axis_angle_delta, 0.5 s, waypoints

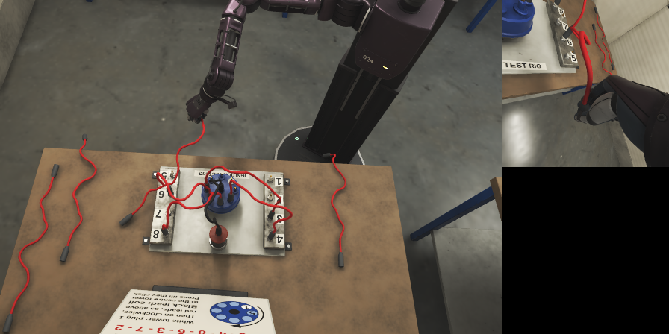R 494 -433 971, -19 -10 -98, 90 -42 -13, 10, tips 12 26 106, 18 48 107, 2 49 107, -8 33 55, -18 33 50. Base. Camera 1070 4 2069, -42 -16 -90, -50 86 8

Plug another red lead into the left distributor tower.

position: 0.0 -0.1 0.0; rotation: 0.98 -0.11 0.14 0.2; gripper: 0.0; thumb: -0.1 2.1 -0.7; index: -0.1 -1.0 -0.3; middle: 0.2 -1.2 -0.6; ring: 0.0 0.0 -0.1; little: 0.0 0.0 0.0
base: -4.7 8.0 0.1
